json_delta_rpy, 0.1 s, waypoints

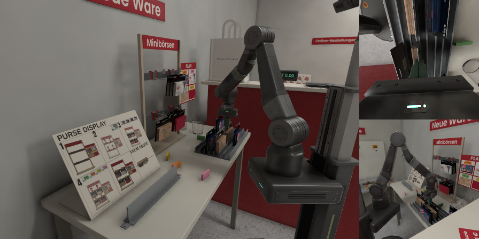R 213 -415 108, 0 0 -100, 87 -50 0, 1. Base. Camera 534 813 524, -2 -96 -29, -100 2 1

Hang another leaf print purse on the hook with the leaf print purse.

{"arm": {"position": {"x": 0.0, "y": 0.0, "z": 20.0}, "rotation": {"roll": -0.4, "pitch": -0.4, "yaw": 0.0}, "grip": 0.00}}
